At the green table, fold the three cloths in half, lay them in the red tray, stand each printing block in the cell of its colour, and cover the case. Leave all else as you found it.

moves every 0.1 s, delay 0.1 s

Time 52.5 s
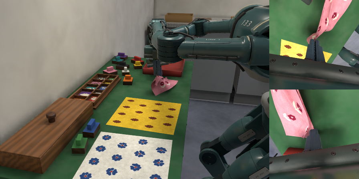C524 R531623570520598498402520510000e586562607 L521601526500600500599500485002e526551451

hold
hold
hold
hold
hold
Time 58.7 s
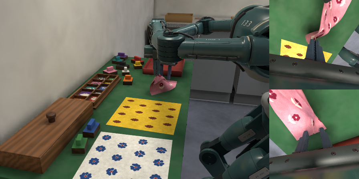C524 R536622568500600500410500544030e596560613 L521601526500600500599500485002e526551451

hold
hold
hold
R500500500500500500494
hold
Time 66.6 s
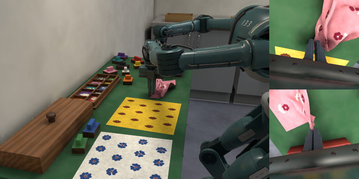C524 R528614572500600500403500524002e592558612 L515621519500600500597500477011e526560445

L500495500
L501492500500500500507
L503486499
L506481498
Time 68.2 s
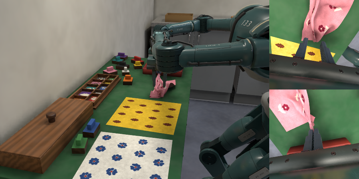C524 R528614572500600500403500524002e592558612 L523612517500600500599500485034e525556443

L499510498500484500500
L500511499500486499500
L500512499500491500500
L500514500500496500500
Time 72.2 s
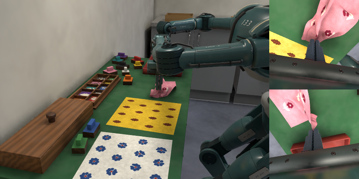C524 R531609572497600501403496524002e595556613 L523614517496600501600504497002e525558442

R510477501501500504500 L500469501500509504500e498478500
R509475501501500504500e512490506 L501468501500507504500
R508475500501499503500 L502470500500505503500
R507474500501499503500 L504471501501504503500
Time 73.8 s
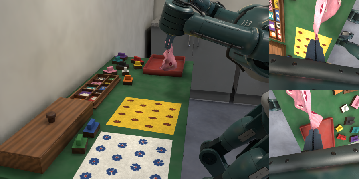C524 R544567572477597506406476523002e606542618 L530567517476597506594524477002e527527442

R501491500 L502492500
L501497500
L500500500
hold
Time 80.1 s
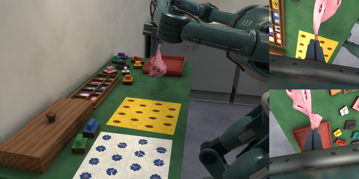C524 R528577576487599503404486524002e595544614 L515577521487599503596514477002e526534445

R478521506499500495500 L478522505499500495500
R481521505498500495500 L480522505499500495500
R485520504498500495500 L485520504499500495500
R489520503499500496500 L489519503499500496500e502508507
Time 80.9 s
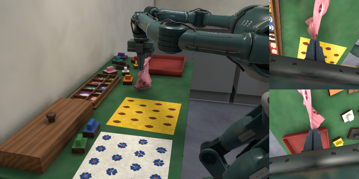C524 R517594579500600501403499524002e585550608 L503595524499600500597501476002e526544452

R520522495 L520522495
R522523495500500501500 L521522494500500501500
R522522494500500503500 L522522494501500502500
R522521494500500504500 L522522495501500504500
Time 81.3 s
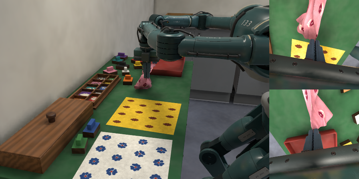C524 R524604577499600501403499524002e591554612 L511604522499600500597501477002e525549448

R521520495501500505500e521503509 L521520494501500504500
R520519495501500505500 L521518495501500504500
R519516495501500505500 L519517495501500505500
R517514495501500506500 L517515496501500506500e500502497
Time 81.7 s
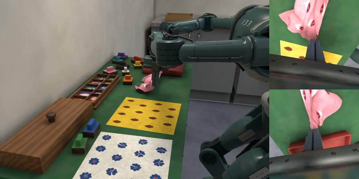C524 R532611575493600502403493524002e600556616 L518611520494600502597506477002e524553444

R515512496501500506500 L515512496502500506500
R514511496501500506500 L513510496502500506500
R511509497501500505500 L511509497501500505500
R509507498501500504500 L509507498501500504500
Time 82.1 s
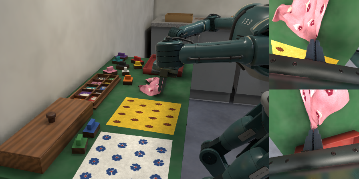C524 R540618573484599504404483524002e607557618 L526618518484599504596517477002e524554442

R506504499 L506504499
L502501499500500501500
hold
hold
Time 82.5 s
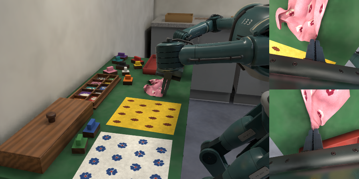C524 R542620573480598505405479524002e610557619 L529620518480598505595520478002e525555442

hold
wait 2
L500500500500500500515
L500500500500500500506
L500500500500500500506
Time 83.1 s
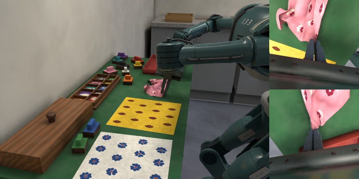C524 R542620573480598505405480524002e610557619 L529620518480598505595520477005e525555442

L500499500
L500497500500500500516
L499492500500500498500
L496486501499500496505
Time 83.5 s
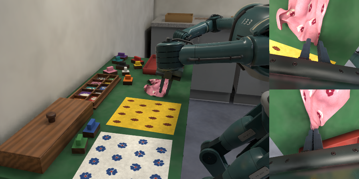C524 R542620573480598505405480524002e610557618 L529619518480598505595520477023e525554442

L492481503498500494500
L489478505498500494503
L486482506499500494500
L484489506499500495500
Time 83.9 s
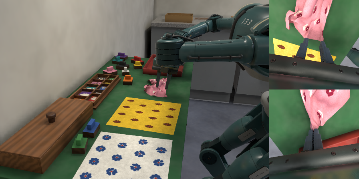C524 R542620573480598505405480524002e610557618 L526612519487599503596513477031e524551443

L482494508499500495500
L479495511499500496504
L477496511499500496500
L477497511499500496500
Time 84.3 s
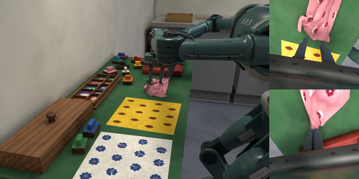C524 R542620573480598505405480524002e610557618 L518608522495600501597505477035e525551446

L480498511499500497500
L483500509500500498500
L490500505500500499500
hold
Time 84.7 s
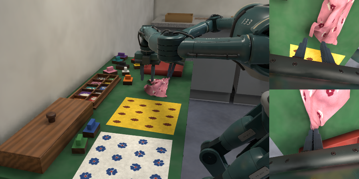C524 R542620573480598505405480524002e610557618 L510607526500600500597500477035e526551453

hold
hold
L499504502
L498508504
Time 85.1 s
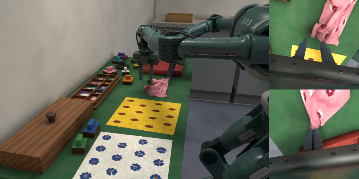C524 R542620573480598505405480524002e610557618 L509607526500600500597500477035e526551453

L498513505
L498515505
L499515503e502505503
L500514501e501503502
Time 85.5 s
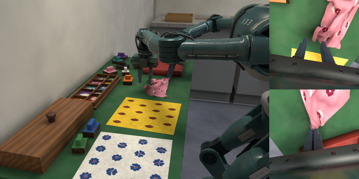C524 R542620573480598505405480524002e610557618 L508612528500600500597500477035e527553456

L500514500
L500516500
L499515500
L500511500
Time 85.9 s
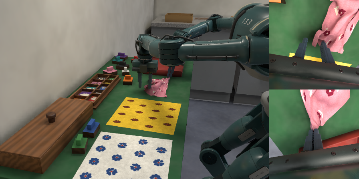C524 R542620573480598505405480524002e610557618 L508617528500600500597500477035e528556457

L500506500
hold
hold
hold
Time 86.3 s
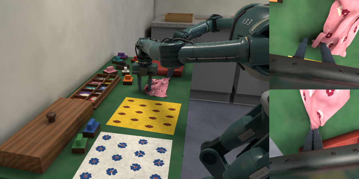C524 R542620573480598505405480524002e610557618 L508621528500600500597500477035e528557457

L500500500500500500494
hold
hold
hold
L500500500500500500492
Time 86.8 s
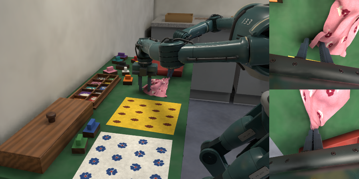C524 R542620573480598505405480524002e610557618 L508621528500600500597500477029e528557457

hold
hold
hold
L500500500500500500492
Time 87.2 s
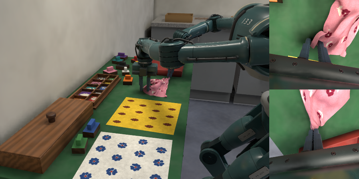C524 R542620573480598505405480524002e610557618 L508621528500600500597500477021e528557457

hold
hold
hold
L500500500500500500495
hold
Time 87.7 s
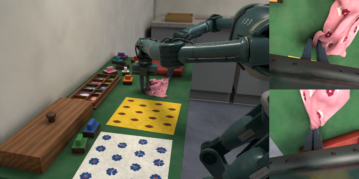C524 R542620573480598505405480524002e610557618 L508621528500600500597500477013e528557457

hold
hold
L500501500500500500495
hold
hold
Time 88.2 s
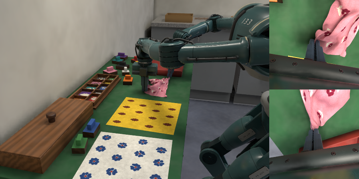C524 R542620573480598505405480524002e610557618 L508622528500600500597500477002e528557457

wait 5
R501500499 L499499500
R503499499500500498500 L497498500
R505499498499500497500 L494497500
R505498498499500496500 L493497499
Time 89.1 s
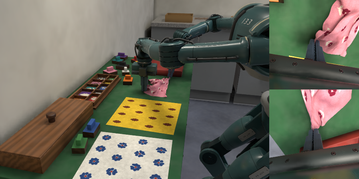C524 R543619573482598505405481524002e610557618 L507621528500600500597500477002e528557457

R506498497499500495500 L492497499
R506498497499500495500 L492496499
R506499497499500495500 L492496500
R505498498499500496500 L493497500
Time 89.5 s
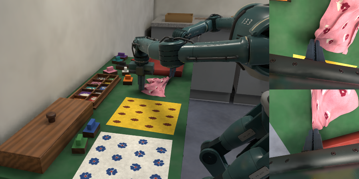C524 R545619571488599503404487524002e609557618 L504620528500600500597500477002e528557458

R505498498499500496500 L493497500
R506498498499500495500 L492497500
R506498497499500495500 L492496500
R505498498499500495500 L492497499
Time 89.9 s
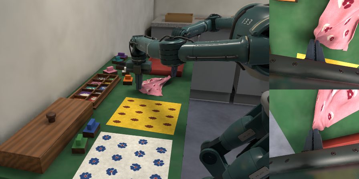C524 R548618570494600502403494524002e608557618 L501619528500600500597500477002e529556459

R505498498499500496500 L493497499
R504499498499500497500 L495498500
hold
hold
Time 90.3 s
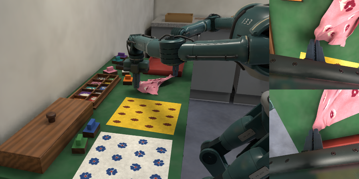C524 R550617569500600500403500524002e607557618 L498617528500600500597500477002e529556460

hold
hold
R502500501 L498500498
R503500502 L497500497
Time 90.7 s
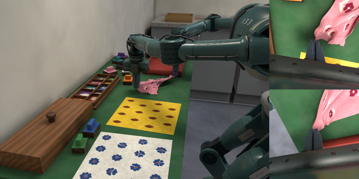C524 R550617569500600500403500524002e607557618 L498617528500600500597500477002e529555460

R503500503 L496500497
R503500503 L497500498
hold
L499500499
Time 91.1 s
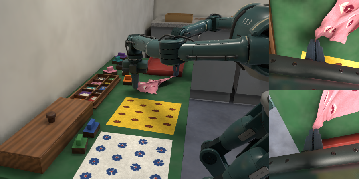C524 R551617570500600500403500524002e608556618 L497617527500600500597500477002e529555459

hold
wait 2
R502500501 L499500499
R503500502 L497500498
R504500503 L496500497
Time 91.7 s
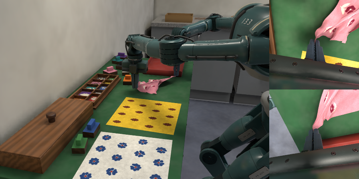C524 R551617571500600500403500524002e609556618 L496617526500600500597500477002e529556459

R503500503 L497500497
R502500502 L498500498
hold
hold
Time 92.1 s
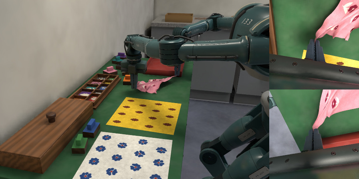C524 R552617572500600500403500524002e610556619 L495617525500600500597500477002e529556458

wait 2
R502500501 L499500499
R503500502 L498500498
R503500502 L497500498
R502500502 L497500498
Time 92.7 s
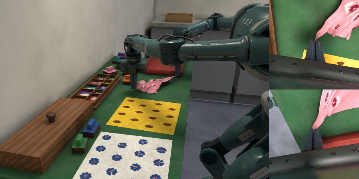C524 R553617572500600500403500524002e611556619 L495617525500600500597500477002e528556458

hold
R501500501 L499500499
hold
R501500500
hold
L499500499
R501500501 L498500499
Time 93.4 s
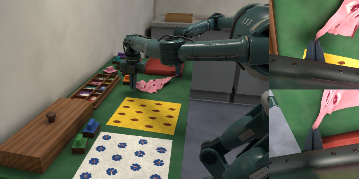C524 R554617573500600500403500524002e612556619 L494617525500600500597500477002e528556458

R503500502 L497500498
R504500503 L497500498
R503500503 L497500497
R502500502
